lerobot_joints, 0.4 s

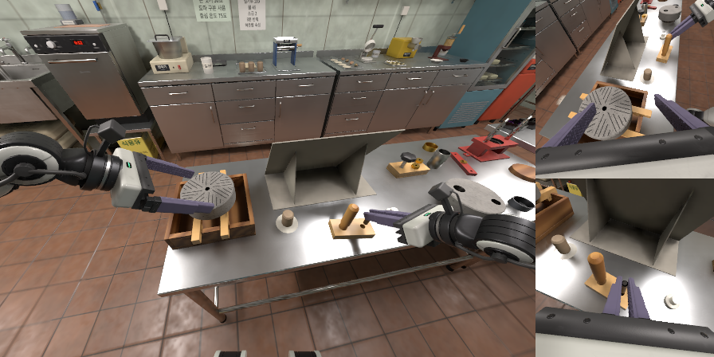R joints 39 90 -66 127 -131 26 33, 455 -311 92, 64 30 -71, 42 -91 0, 13. L joints 60 77 -58 127 -87 51 -9, 451 178 212, 41 -59 -70, -82 -57 0, 128. Torso joints 336. Base. Head 0 45. Camera 152 0 547, 71 0 -70, 0 -100 0
{"right_j1.pos": 38.8, "right_j2.pos": 90.4, "right_j3.pos": -66.3, "right_j4.pos": 127.0, "right_j5.pos": -131.3, "right_j6.pos": 26.4, "right_j7.pos": 32.6, "right_grip.pos": 10, "left_j1.pos": 59.9, "left_j2.pos": 76.5, "left_j3.pos": -58.2, "left_j4.pos": 126.8, "left_j5.pos": -87.4, "left_j6.pos": 50.8, "left_j7.pos": -9.1, "left_grip.pos": 100, "t1.pos": 335.5, "forward.pos": 0.0, "left.pos": 0.0, "turn_left.pos": 0.0, "pan.pos": 0.1, "tilt.pos": 44.8}

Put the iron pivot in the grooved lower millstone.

{"right_j1.pos": 39.7, "right_j2.pos": 91.4, "right_j3.pos": -65.1, "right_j4.pos": 128.0, "right_j5.pos": -127.8, "right_j6.pos": 27.4, "right_j7.pos": 30.5, "right_grip.pos": 0, "left_j1.pos": 59.8, "left_j2.pos": 76.6, "left_j3.pos": -58.2, "left_j4.pos": 126.8, "left_j5.pos": -87.4, "left_j6.pos": 50.8, "left_j7.pos": -9.1, "left_grip.pos": 100, "t1.pos": 335.5, "forward.pos": -0.1, "left.pos": 0.0, "turn_left.pos": 0.0, "pan.pos": 0.1, "tilt.pos": 44.8}
